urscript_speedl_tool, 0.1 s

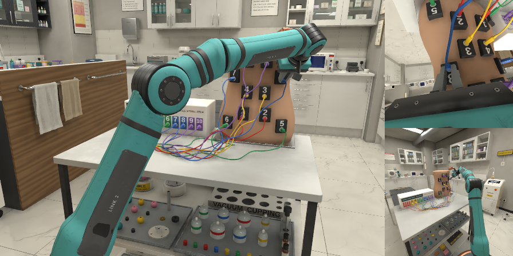R 361 125 1165, -9 64 77, -99 -1 -11, 12. Camera 411, 0 27 96, 100 0 0

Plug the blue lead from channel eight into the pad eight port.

speedl(in_tool([-0.006, 0.005, 0.010, -0.01, 0.00, 0.00]), a=5)
rq_move(255)
